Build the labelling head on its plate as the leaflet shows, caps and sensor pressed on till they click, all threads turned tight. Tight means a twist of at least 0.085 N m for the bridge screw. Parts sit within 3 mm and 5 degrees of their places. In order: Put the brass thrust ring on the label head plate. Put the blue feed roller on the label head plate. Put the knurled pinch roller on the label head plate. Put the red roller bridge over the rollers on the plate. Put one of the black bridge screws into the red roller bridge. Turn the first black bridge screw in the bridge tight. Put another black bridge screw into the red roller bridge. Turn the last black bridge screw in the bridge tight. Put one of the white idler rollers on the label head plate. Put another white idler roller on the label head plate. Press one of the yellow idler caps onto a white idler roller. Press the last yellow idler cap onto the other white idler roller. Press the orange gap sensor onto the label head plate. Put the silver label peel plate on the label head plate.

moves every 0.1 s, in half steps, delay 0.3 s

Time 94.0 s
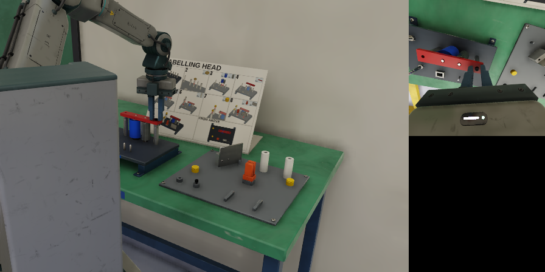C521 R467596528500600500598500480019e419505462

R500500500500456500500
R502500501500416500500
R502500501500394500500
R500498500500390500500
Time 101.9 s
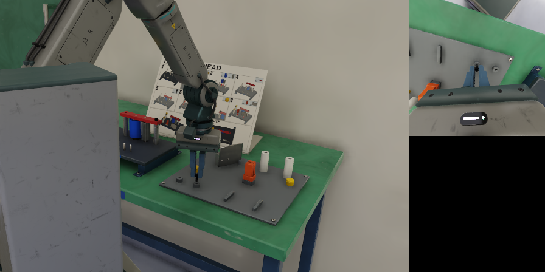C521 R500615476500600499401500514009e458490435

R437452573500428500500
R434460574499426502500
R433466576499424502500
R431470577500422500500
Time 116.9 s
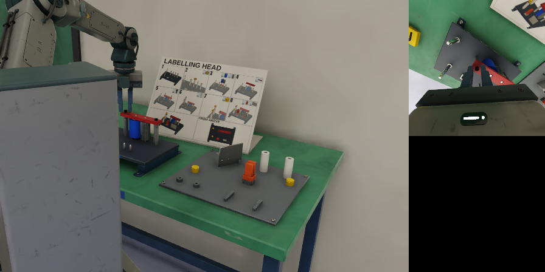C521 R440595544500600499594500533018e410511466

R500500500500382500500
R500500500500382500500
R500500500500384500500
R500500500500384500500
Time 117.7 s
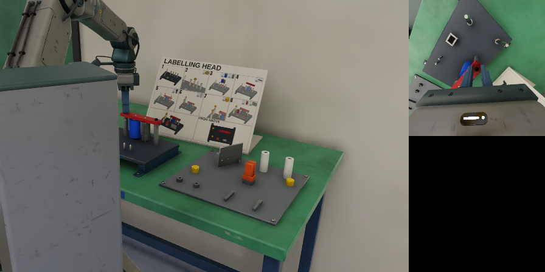C521 R440596544501600499464501593018e420506464

R501500498499384502500
R501498498500382500500
R500500500500382500500
R498500499500382500500
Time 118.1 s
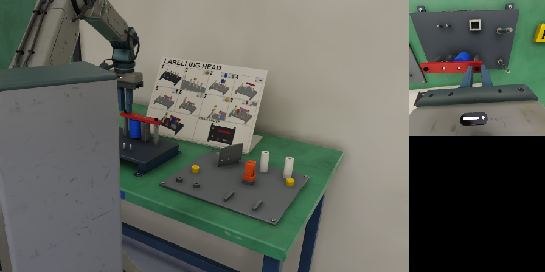C521 R440596544500600499403501524018e428505463

R500500500500384500500e536502498
R500500500500384500500
R500500500500382500500
R500500500500382500500
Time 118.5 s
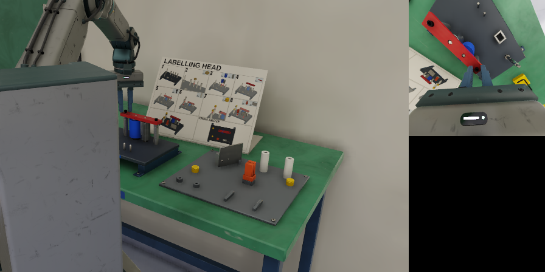C521 R439596544500600499419500442018e435505462

R500500500500382500500
R500500500500382500500
R500500500500384500500
R500500500500384500500
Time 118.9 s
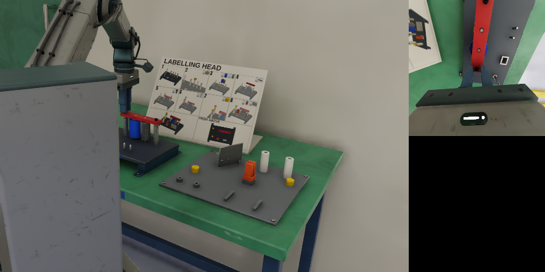C521 R439596544500600499490499400018e441506461

R500500500500382500500
R500500500500382500500
R500500500500390500500
R500500500500430500500
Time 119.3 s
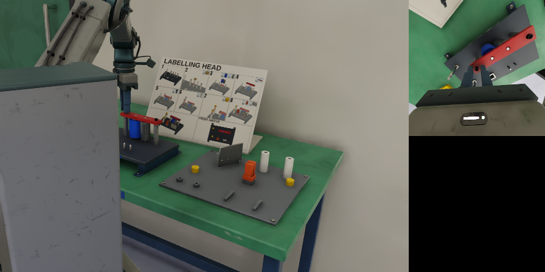C521 R439596544500600499569500427018e447507461

R500500500500474500500
hold
hold
R500498500500500500482
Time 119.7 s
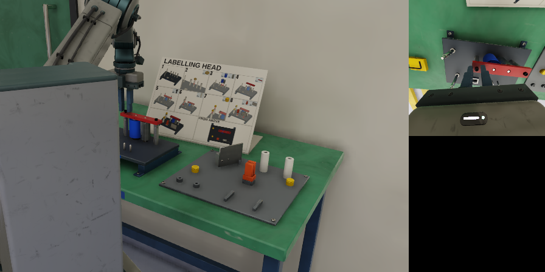C521 R439596544500600499596500472018e451509461

hold
hold
hold
R500500500500526500500
R500500500500572500500
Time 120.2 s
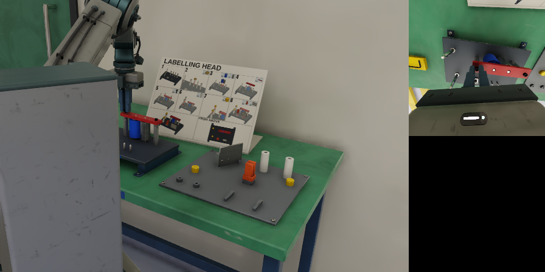C521 R439596544500600499596500472009e451509461

R500500500500604500500
R500500500500616500500
R500500500501618498500
R500500500501618498500e476492501
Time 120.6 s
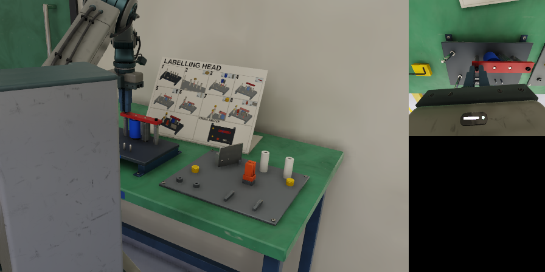C521 R439596544500600499587500451009e449508461

R500500500500616500500
R500500500500616500500
R500500500500618500500
R500500500500618500500
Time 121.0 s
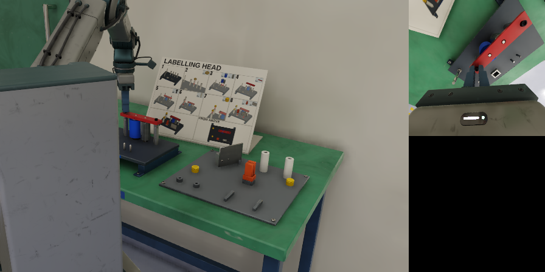C521 R439596544500600499520499402009e443506461

R500500500500618500500
R500500500500618500500
R500500500500618500500
R500500500500616500500
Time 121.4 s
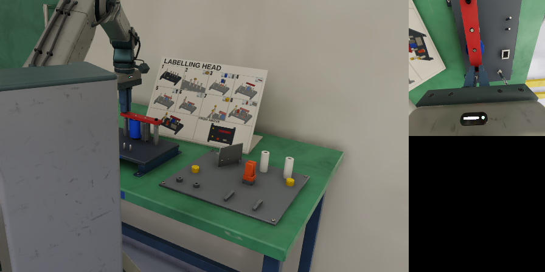C521 R439596544500600499432500427009e436505462

R500500500500616500500
R500500500500618500500
R500500500500618500500
R500500500500618500500
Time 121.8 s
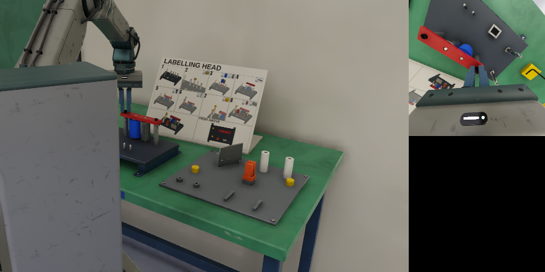C521 R440596544500600499400500504009e429505463

R500500500500616500500
R500500500500616500500
R500500500500618500500
R500500500500618500500
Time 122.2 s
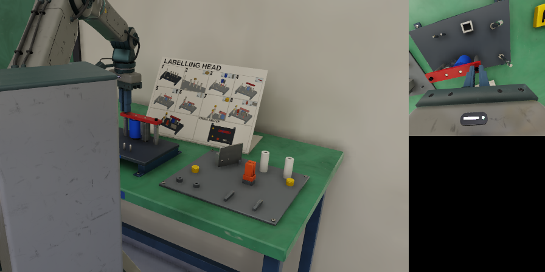C521 R440596544500600499430501571009e425506463

R500500500500618500500
R500500500500618500500
R500500500500616500500
R500500500501616498500
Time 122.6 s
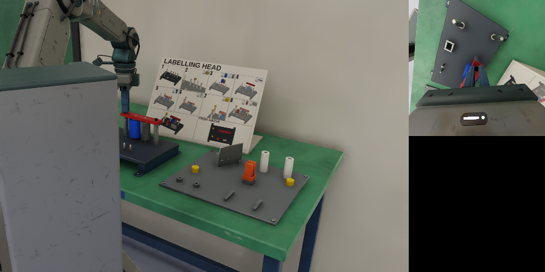C521 R440596544500600499507501600009e418507464

R500500500500618500500
R500500500500618500500
R500500500500592500500
R500500500498546499500
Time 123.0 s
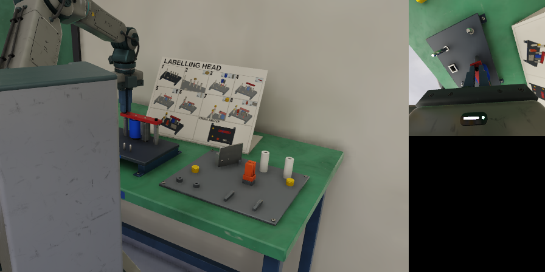C521 R440596544500600500586500551009e411510465

hold
hold
R500500500500500500510
hold
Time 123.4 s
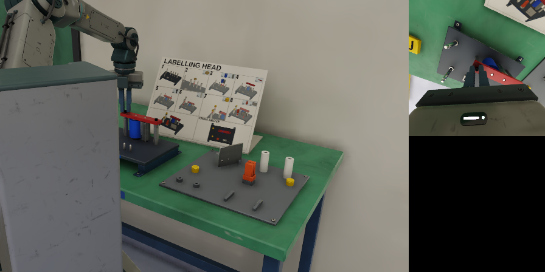C521 R440595544500600499600500501009e408512466

hold
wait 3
R500498500500492500500
R500498500500452500500
R502500501500410500500
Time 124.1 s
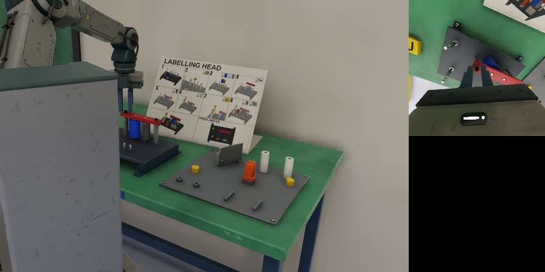C521 R440596544500600499600500501019e408512466

R502500501502388501500
R500500500502382501500
R499498497500382500500
R500500500500382500500
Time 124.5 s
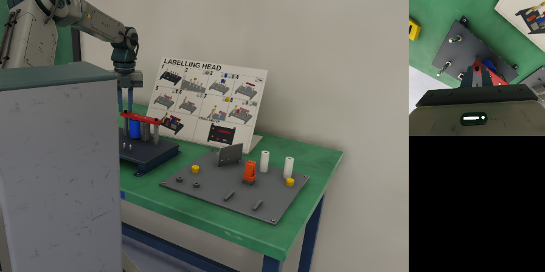C521 R440596544500600499590500543019e412510466

R500500500500382500500
R500500500500382500500
R498500499500384500500
R500500500500384500500
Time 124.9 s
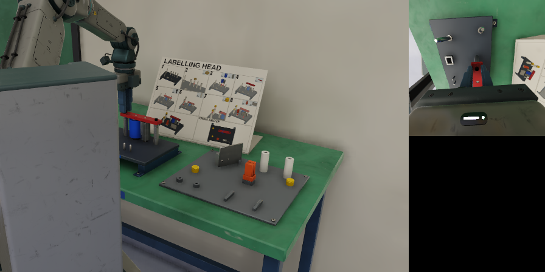C521 R440596544500600499526501596019e418507464

R500498500498382499500
R500498500498382499500
R500500500500382500500
R501502498500382500500
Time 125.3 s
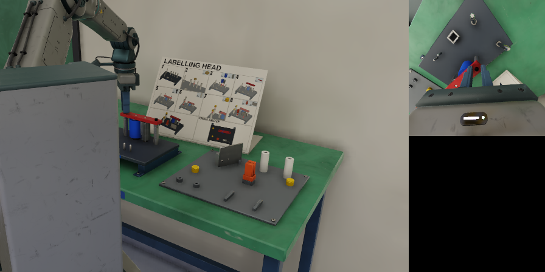C521 R440596544500600499454501589019e422506463

R501500498500384500500
R500500500500384500500
R500500500500382500500
R500500500498382499500
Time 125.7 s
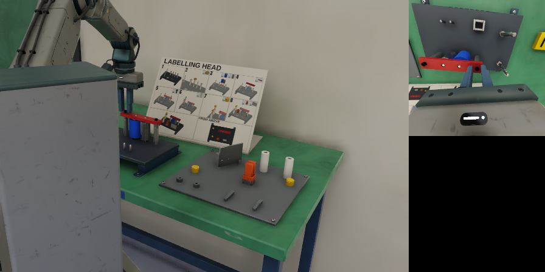C521 R440596544501600499403501523019e428505463

R500498500498382499500
R500500500500382500500e538504497
R500500500499384502500
R500500500500384500500
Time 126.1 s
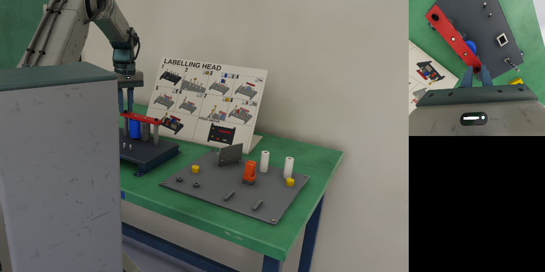C521 R440596544501600499419500442019e434505462

R499500502500382500500
R498500499500382500500
R501500498500382500500
R500500500500382500500
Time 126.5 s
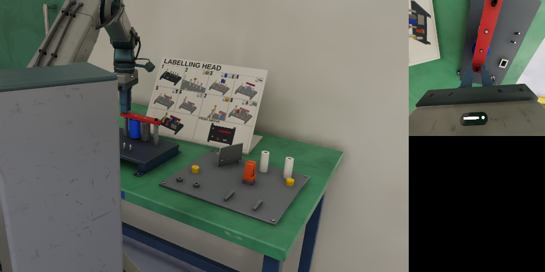C521 R439596544500600499501499400019e443506461

R500500500500384500500
R500500500500392500500
R500500500500430500500
R500500500500472500500
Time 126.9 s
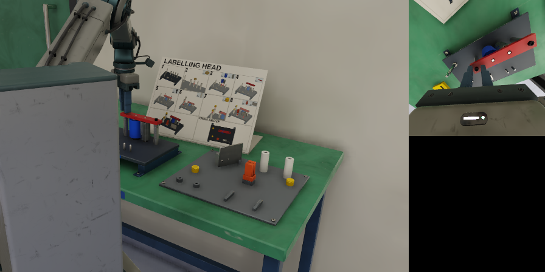C521 R439596544500600499577499436019e449508461

R500500500
hold
R500500500500502500481
hold
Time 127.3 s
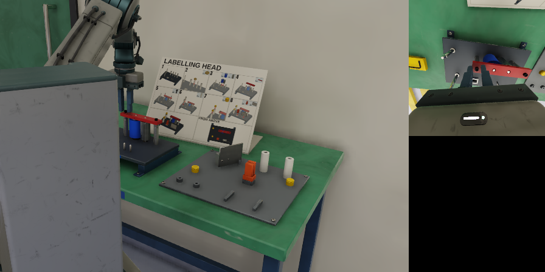C521 R439596544500600499596500473019e451509461

hold
hold
R500500500500508500500
R500500500500546500500
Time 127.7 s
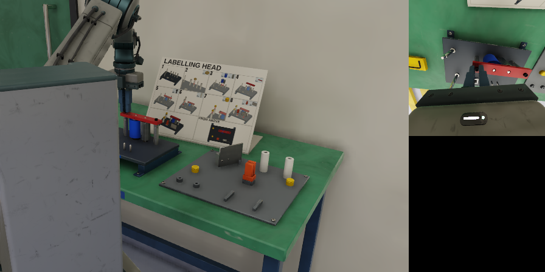C521 R439596544500600499596500472009e451509461

R501500498500590500500
R501500498500612500500
R501500498500616500500
R500500500500618500500
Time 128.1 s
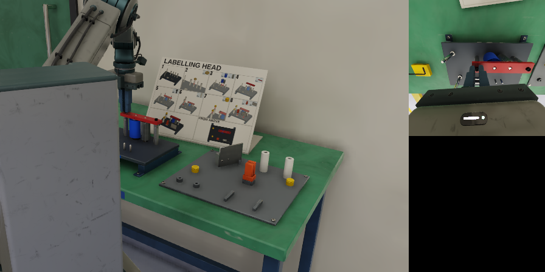C521 R439596544500600499587500451009e450509461

R500500500498618499500
R500500500498618499500
R500500500500618500500
R500500500500618500500
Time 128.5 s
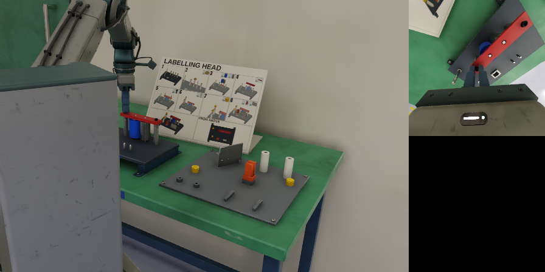C521 R439596544500600499510499401009e442506461

R500500500500616500500
R500500500501616498500
R500500500501618498500
R500500500500618500500
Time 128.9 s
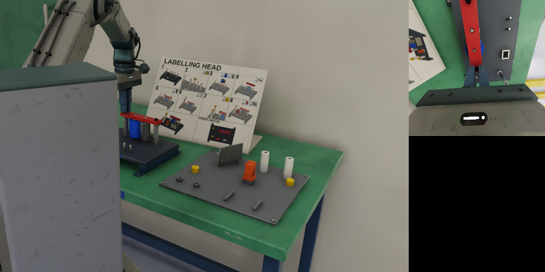C521 R440596544500600499432499427009e436505462

R500500500500618500500
R500500500500618500500
R500500500500616500500e479504504
R500500500500616500500
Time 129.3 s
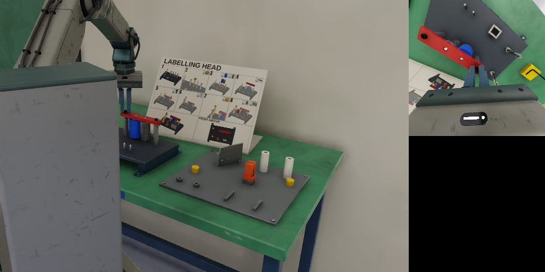C521 R440596544500600499400500493009e431505462

R500500500500618500500
R500500500500618500500
R500500500500618500500
R500500500500618500500
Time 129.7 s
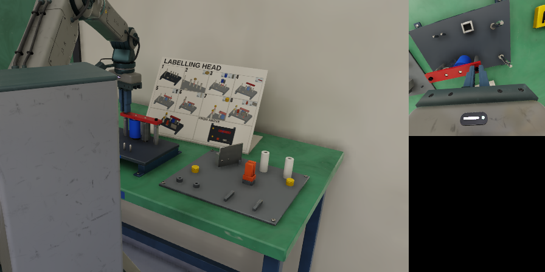C521 R440596544500600499437501578009e424506463

R500500500501616498500
R500500500501616498500
R500500500500618500500
R500500500500618500500
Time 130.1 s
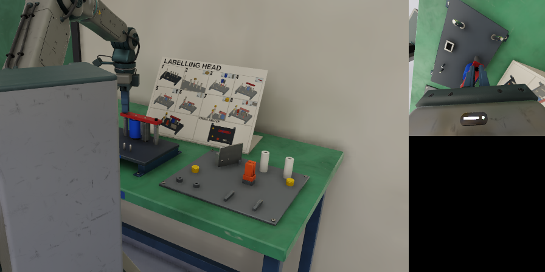C521 R440596544500600499517501598009e418508464

R500500500500618500500
R501500498500618500500
R501500498500610500500
R501500498500570500500
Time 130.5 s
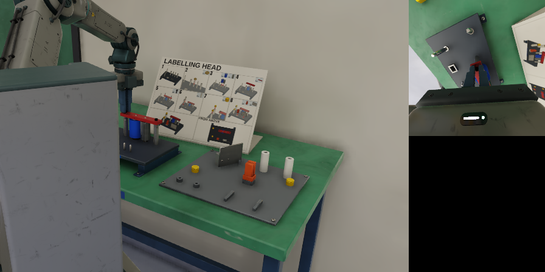C521 R440596544500600499580500560009e413509465

hold
R500500500498504499500
hold
hold
